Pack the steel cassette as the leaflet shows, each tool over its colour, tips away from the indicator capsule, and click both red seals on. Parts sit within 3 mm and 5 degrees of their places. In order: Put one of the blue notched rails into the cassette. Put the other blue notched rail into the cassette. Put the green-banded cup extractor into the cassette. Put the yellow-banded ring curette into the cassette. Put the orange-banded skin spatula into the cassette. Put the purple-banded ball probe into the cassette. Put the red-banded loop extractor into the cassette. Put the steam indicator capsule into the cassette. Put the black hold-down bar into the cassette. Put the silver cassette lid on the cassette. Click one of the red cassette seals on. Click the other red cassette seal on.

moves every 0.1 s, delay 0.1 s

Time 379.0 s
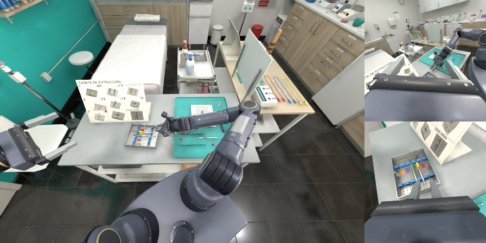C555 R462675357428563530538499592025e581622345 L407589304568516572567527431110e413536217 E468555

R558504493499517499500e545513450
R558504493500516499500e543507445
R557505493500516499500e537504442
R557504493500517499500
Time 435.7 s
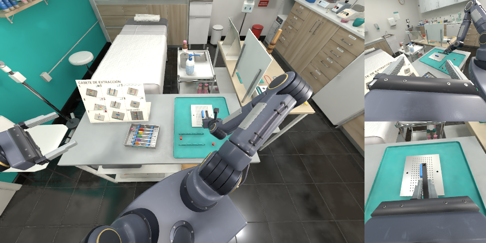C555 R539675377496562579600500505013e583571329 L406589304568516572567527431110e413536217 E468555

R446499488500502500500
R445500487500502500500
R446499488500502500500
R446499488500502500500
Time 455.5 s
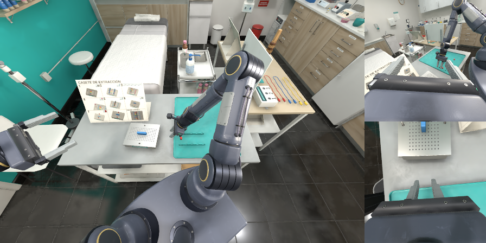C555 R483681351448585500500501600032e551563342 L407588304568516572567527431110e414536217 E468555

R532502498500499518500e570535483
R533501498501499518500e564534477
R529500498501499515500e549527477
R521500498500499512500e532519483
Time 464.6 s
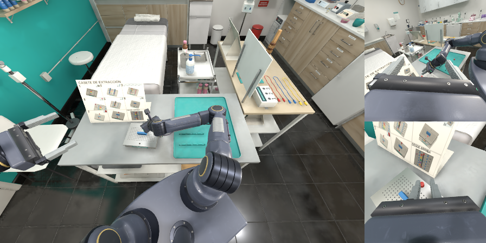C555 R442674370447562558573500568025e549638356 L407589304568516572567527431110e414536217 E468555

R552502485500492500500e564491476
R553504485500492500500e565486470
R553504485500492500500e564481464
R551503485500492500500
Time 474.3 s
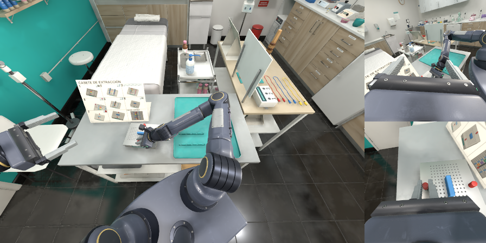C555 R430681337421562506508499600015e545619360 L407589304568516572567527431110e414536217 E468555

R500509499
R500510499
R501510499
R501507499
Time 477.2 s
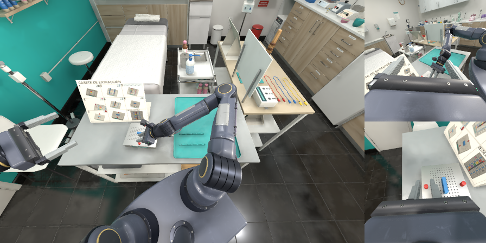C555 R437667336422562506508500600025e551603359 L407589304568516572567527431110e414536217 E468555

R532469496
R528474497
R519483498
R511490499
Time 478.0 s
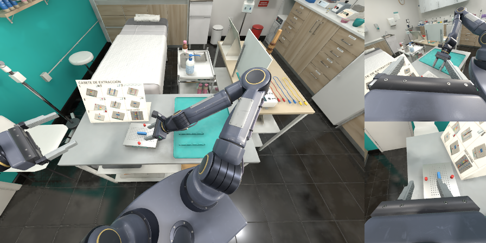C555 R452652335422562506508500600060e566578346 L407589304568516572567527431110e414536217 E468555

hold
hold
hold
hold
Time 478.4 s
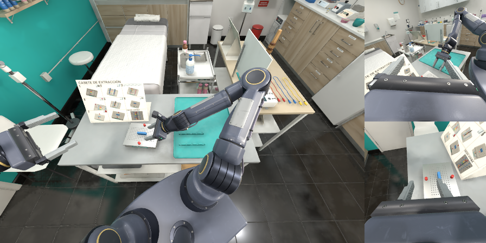C555 R452652335422562506508500600060e566579346 L407589304568516572567527431110e413536217 E468555

hold
hold
hold
hold
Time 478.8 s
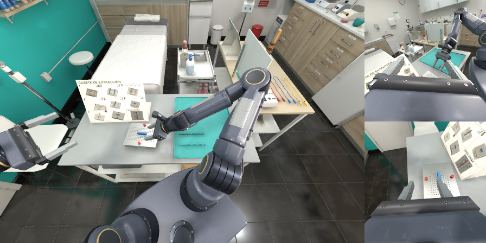C555 R452652335422562506508500600060e566579346 L407589304568516572567527431110e414536217 E468555

done
